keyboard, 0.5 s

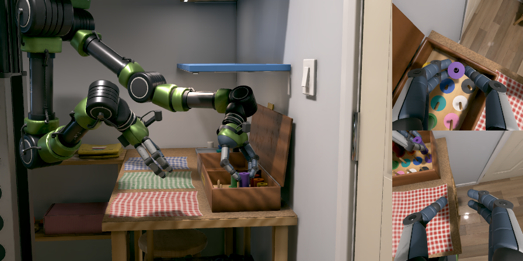R -82 265 1224, 61 79 0, 0 1 -100, 38, tips 0 -29 146, 12 27 146, -12 27 147. L 128 315 1342, 23 87 -44, -89 0 -45, 21, tips 0 19 145, 12 -20 147, -12 -20 147. Base. Camera 410, 0 14 99, 100 1 0

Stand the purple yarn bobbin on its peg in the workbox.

L> d1 f13 x15 thumb 0 1 0 middle 0 1 -1
